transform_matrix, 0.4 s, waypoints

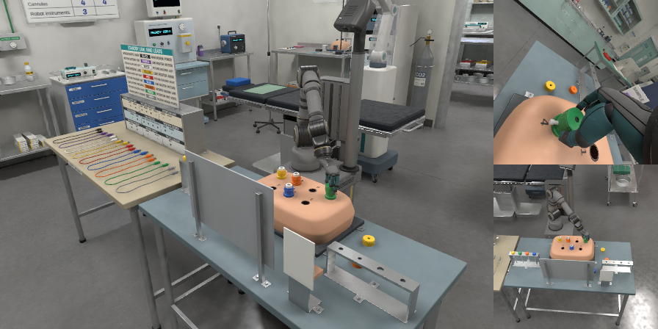R 309 322 152, 0 0 -100, 50 87 0, 24, tips 12 13 104, 12 62 105, 6 38 53. Base. Camera 1272 984 757, -60 -69 -40, -74 67 -4
matrix: -0.867 0.499 0.000 0.309 0.499 0.867 -0.002 0.322 -0.001 -0.001 -1.000 0.152; gripper: 0.024; thumb: 0.012 0.013 0.104; index: 0.012 0.062 0.105; middle: 0.006 0.038 0.053
base: 0.000 0.000 0.000

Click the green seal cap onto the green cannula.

matrix: -0.867 0.499 0.000 0.310 0.499 0.867 -0.002 0.323 -0.001 -0.002 -1.000 0.189; gripper: 0.037; thumb: 0.012 0.005 0.104; index: 0.012 0.073 0.105; middle: 0.006 0.038 0.058
